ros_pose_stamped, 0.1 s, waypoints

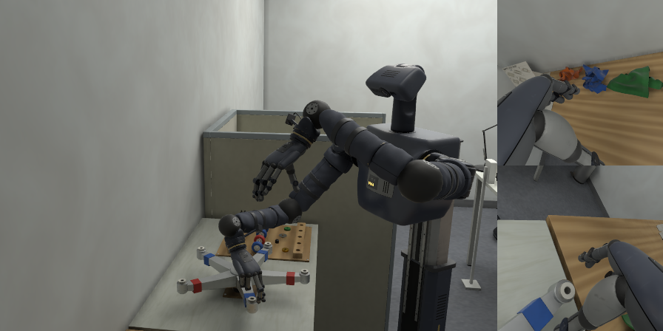R 512 -122 874, 0 0 -100, -15 99 0, 95, tips 17 -10 124, 23 101 126, 6 99 126, -10 40 66, -22 39 59. L 546 96 1280, 0 0 -100, -100 0 0, 96, tips 15 12 123, 21 -106 124, 4 -106 125, -13 -107 122, -28 -104 102. Base. Camera 1134 1150 1672, -42 -87 -26, -90 43 0
right_pose: {position: {x: 0.5124, y: -0.1215, z: 0.8741}, orientation: {x: -0.074, y: 0.997, z: 0.002, w: 0.000}}
right_gripper: {position: 0.0952}
right_thumb: {thumb_x: 0.0167, thumb_y: -0.0105, thumb_z: 0.1235}
right_index: {index_x: 0.0228, index_y: 0.1009, index_z: 0.1258}
right_middle: {middle_x: 0.0062, middle_y: 0.0985, middle_z: 0.1256}
right_ring: {ring_x: -0.0098, ring_y: 0.0404, ring_z: 0.0656}
right_little: {little_x: -0.0217, little_y: 0.0393, little_z: 0.0593}
left_pose: {position: {x: 0.5460, y: 0.0955, z: 1.2796}, orientation: {x: 0.707, y: -0.707, z: 0.000, w: 0.000}}
left_gripper: {position: 0.0960}
left_thumb: {thumb_x: 0.0151, thumb_y: 0.0120, thumb_z: 0.1231}
left_index: {index_x: 0.0211, index_y: -0.1057, index_z: 0.1242}
left_middle: {middle_x: 0.0040, middle_y: -0.1062, middle_z: 0.1253}
left_ring: {ring_x: -0.0125, ring_y: -0.1069, ring_z: 0.1215}
left_little: {little_x: -0.0281, little_y: -0.1044, little_z: 0.1022}
base: {forward: 0.0000, left: 0.0000, turn_left: 0.000}

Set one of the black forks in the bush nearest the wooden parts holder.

right_pose: {position: {x: 0.5122, y: -0.1215, z: 0.8734}, orientation: {x: -0.074, y: 0.997, z: 0.002, w: 0.000}}
right_gripper: {position: 0.0958}
right_thumb: {thumb_x: 0.0156, thumb_y: -0.0125, thumb_z: 0.1232}
right_index: {index_x: 0.0236, index_y: 0.1061, index_z: 0.1243}
right_middle: {middle_x: 0.0060, middle_y: 0.1064, middle_z: 0.1253}
right_ring: {ring_x: -0.0098, ring_y: 0.0404, ring_z: 0.0657}
right_little: {little_x: -0.0212, little_y: 0.0392, little_z: 0.0584}
left_pose: {position: {x: 0.5459, y: 0.0956, z: 1.2796}, orientation: {x: 0.707, y: -0.707, z: 0.000, w: 0.000}}
base: {forward: 0.0001, left: 0.0000, turn_left: 0.000}
